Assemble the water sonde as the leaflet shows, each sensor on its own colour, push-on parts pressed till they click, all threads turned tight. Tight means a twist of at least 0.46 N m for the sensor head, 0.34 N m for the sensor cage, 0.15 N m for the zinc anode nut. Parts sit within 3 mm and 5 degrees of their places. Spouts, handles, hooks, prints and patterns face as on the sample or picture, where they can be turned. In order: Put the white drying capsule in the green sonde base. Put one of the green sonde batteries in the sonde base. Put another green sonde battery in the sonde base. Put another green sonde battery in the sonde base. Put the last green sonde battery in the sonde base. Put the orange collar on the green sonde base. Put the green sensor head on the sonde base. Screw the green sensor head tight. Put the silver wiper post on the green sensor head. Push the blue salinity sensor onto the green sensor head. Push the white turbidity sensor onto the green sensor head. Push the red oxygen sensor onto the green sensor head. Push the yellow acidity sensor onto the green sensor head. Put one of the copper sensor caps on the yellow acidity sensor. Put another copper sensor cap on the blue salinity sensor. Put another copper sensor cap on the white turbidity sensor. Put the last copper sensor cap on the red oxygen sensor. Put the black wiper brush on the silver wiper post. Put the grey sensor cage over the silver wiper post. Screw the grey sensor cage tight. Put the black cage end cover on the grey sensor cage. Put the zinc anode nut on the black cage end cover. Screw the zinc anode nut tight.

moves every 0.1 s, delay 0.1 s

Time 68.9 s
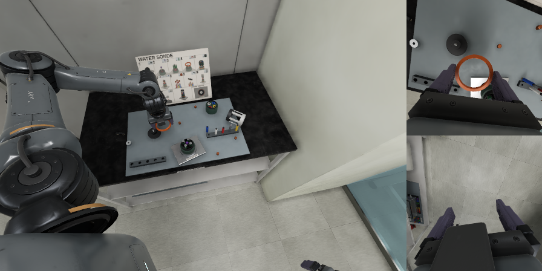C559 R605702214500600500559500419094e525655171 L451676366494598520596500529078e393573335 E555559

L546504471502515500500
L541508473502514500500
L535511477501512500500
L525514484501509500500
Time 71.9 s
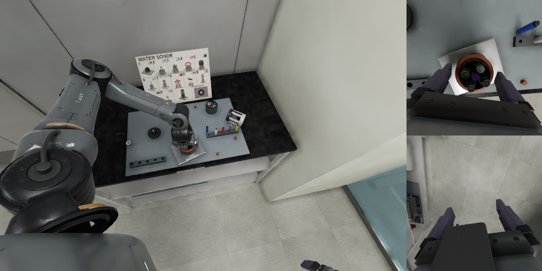C559 R605701214500600500559500419094e525655171 L479695349501597525600500497094e417585345 E555559

L500473501
L500475500
L500481500
L501488500
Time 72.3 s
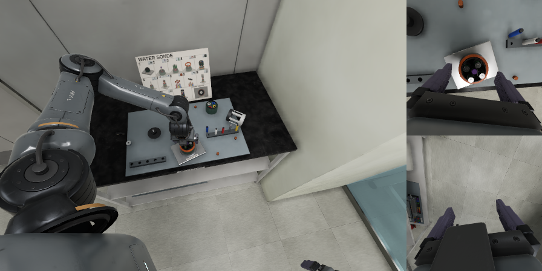C559 R605702214500600500559500419094e525655171 L479684349501597526600500497094e414582344 E555559

hold
L500499500
hold
hold
B499500496
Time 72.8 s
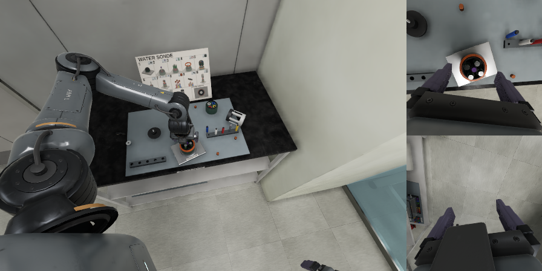C559 R605702214500600500559500419094e525655171 L479681349501597525600500497094e413581344 E555559

B497501485
B494502470
B491502456
B489503444
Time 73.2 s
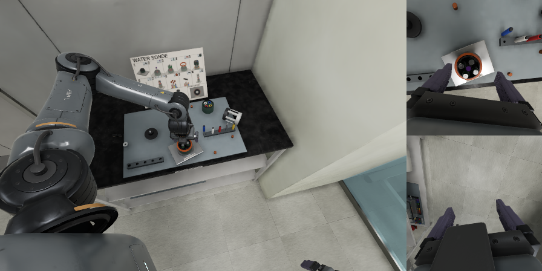C559 R605702214500600500559500419094e525655171 L479681349501597525600500497094e413581344 E555559

B488504436
B487504432
B487503433
B487503437
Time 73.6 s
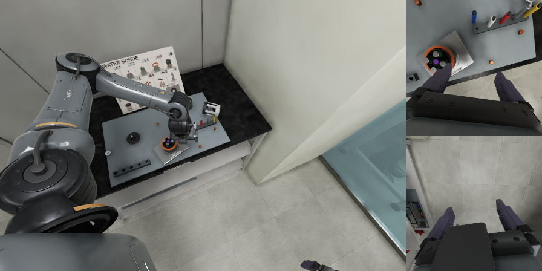C559 R605702214500600500559500419094e525655171 L479681349501597525600500497094e413581344 E555559

B489503446
B492503457
B495502471
B498500487
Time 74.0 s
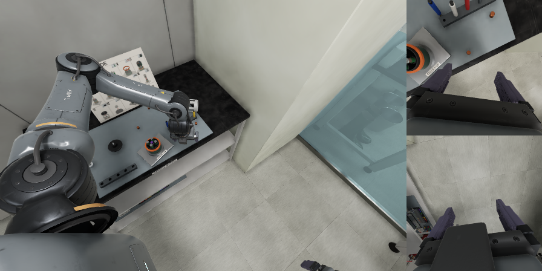C560 R605702214500600500559500419094e525655171 L479681349501597525600500497094e414581344 E555559

hold
hold
hold
hold
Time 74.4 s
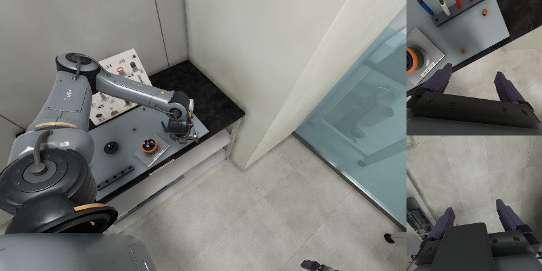C559 R605702214500600500559500419094e525655171 L479681349501597525600500497094e413581344 E555559

hold
L496490507
L491480516501501500500
L483479528501502500500
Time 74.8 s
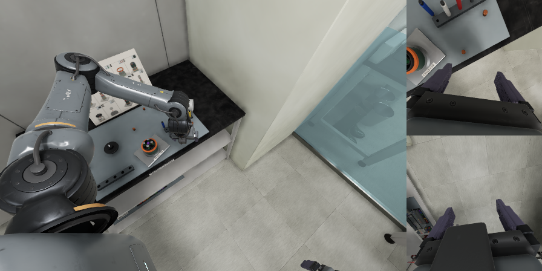C560 R605701214500600500559500419094e525655171 L478679350501597526600500497094e412580344 E555559

L476484539501502500500
L473490545501502500500
L472495546502502500500
L473498546
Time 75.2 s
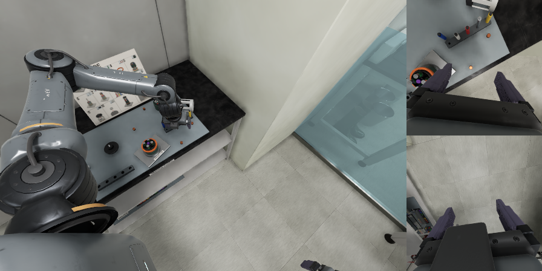C559 R605702214500600500559500419094e525655171 L467672368502596527600500493094e398574338 E555559

L472500546501501500500
L472502545502502500500
L473504546502502500500
L473506545502502500500
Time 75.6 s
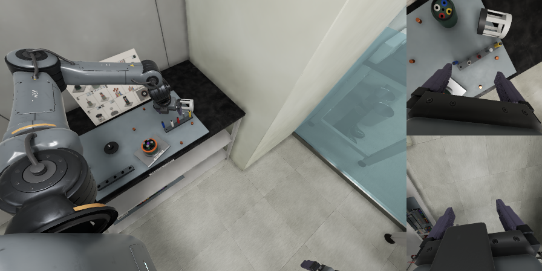C559 R605702214500600500559500419094e525655171 L454672389502596529600500491094e395573336 E555559

L474508545502502499500
L473510545
L473513544502502500500
L475517543
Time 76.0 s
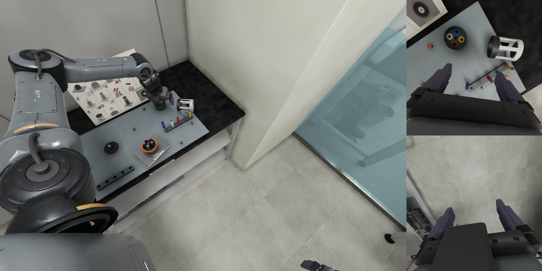C559 R605702214500600500559500419094e525655171 L444676406504595530599500489094e397574337 E555559

L476520540502501500500
L480523534502502500500
L484526526e526515508
L491524515501501500500
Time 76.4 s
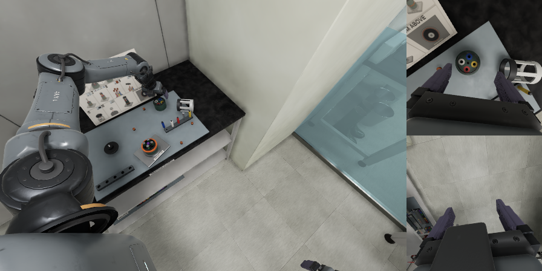C559 R605702214500600500559500419094e525655171 L433684424505594533599500486094e406580341 E555559

L497518508
L498512502
hold
hold
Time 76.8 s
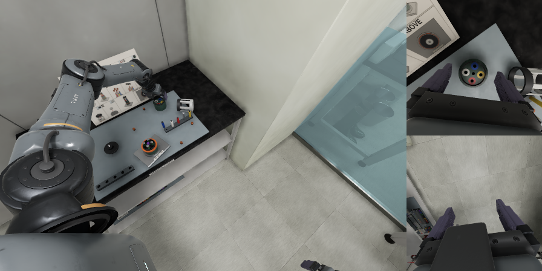C559 R605701214500600500559500419094e525655171 L430692428505594533599500485094e413585343 E555559

hold
L501511500
L501522500501500499500
L501528499
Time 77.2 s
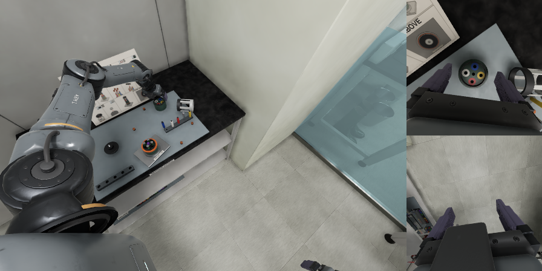C559 R605702214500600500559500419094e525655171 L430694429505594534599500485094e414587343 E555559

L500527499
L501520500
L501512501500500500460
L499506501500500500460
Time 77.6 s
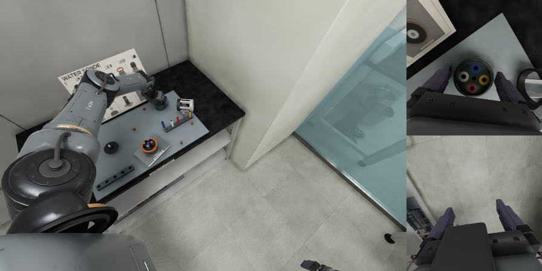C559 R605701214500600500559500419094e525655171 L430705428506594534599499485094e420595343 E555559

L499503500500500500460
hold
hold
L501500500500500500460
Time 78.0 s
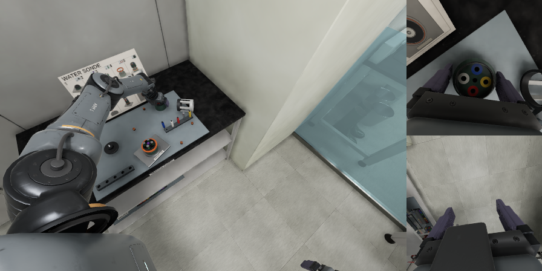C559 R605702214500600500559500419094e525655171 L430707429506594534599499485084e422597343 E555559

L500500500500500500490
L500500500500500500490
L500500500500500500490
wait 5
L500488500500498500500
L500474498500496500500
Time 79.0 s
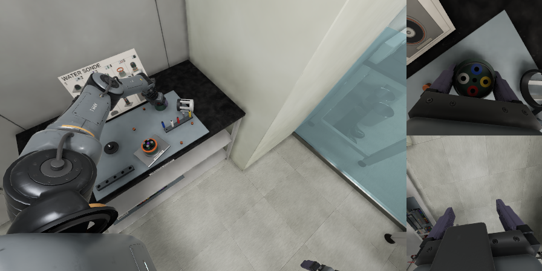C559 R605701214500600500559500419094e525655171 L430707428506594534599499485077e421597343 E555559

L498464489500491500500
L498461477500486500500
L498465467500484500500
L499471460499484500500
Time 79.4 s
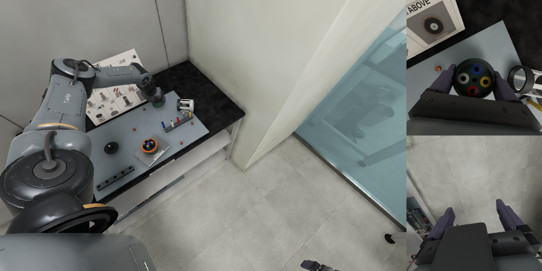C559 R605702214500600500559500419094e525655171 L430691421500594535600500501077e408583342 E555559

L499476456499484500500
L499480454500484500500
L499483453500484500500
L498485451499483500500
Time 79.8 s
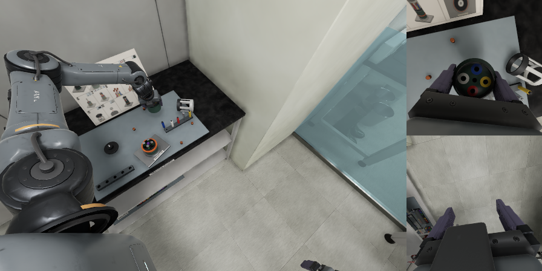C559 R605702214500600500559500419094e525655171 L429680399490593534596500528077e391572334 E555559

L498488451499483500500
L499491451499483500500
L499494449499483500500e490498492
L499495449500484500500
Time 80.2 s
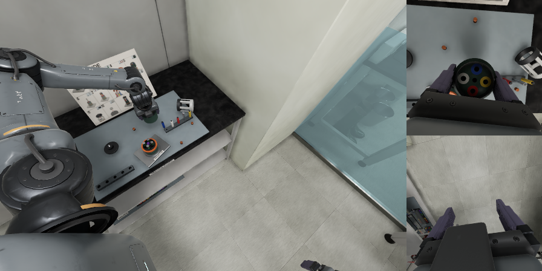C559 R605702214500600500559500419094e525655171 L429675380483594531587499549077e387569330 E555559

L499498449500484500500
L497502449499483501500
L498507455499485501500
L500511464499488500500
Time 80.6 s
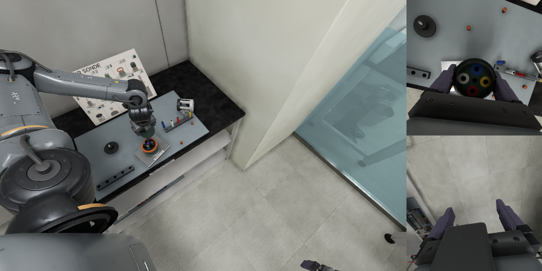C559 R605702214500600500559500419094e525655171 L429675358476593526573499569077e385568329 E555559

L499514477499491500500
L499514487499493500500
L499508494
hold
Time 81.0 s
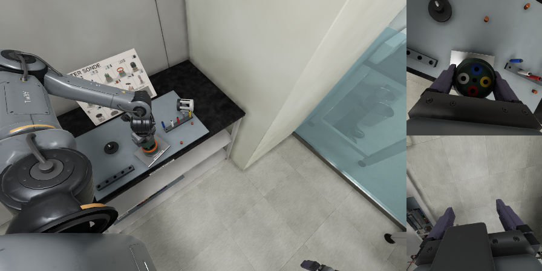C559 R605702214500600500559500419094e525655171 L428681349473594522563500578077e388571331 E555559

hold
hold
L501509501
L501517501500499500500
L500517500
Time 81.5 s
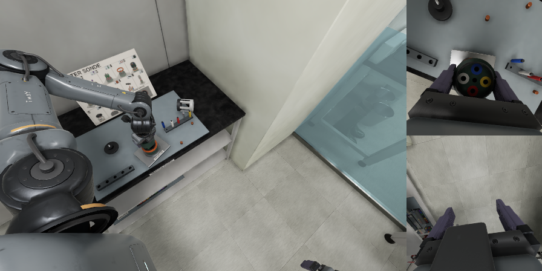C559 R605702214500600500559500419094e525655171 L428682349473594522563500578077e389571332 E555559

L500513500
L500509501
L500507500
L500505500
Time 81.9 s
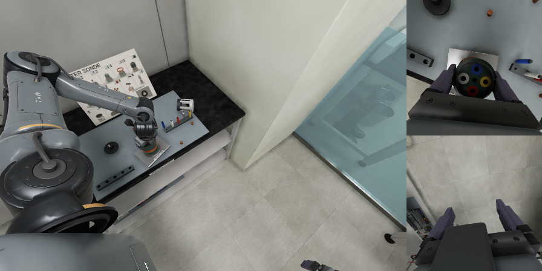C559 R605702214500600500559500419094e525655171 L428689349473594522562500578077e392574334 E555559

hold
hold
hold
L500502499499500500515
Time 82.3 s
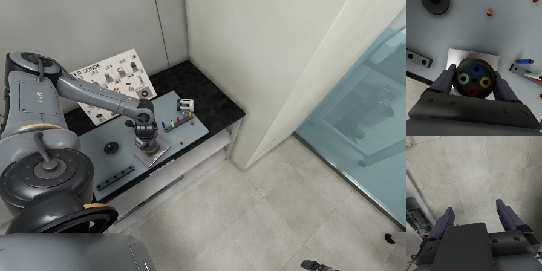C559 R605702214500600500559500419094e525655171 L428690349473594523563499578077e393574334 E555559

hold
hold
hold
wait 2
L500500500499500499500
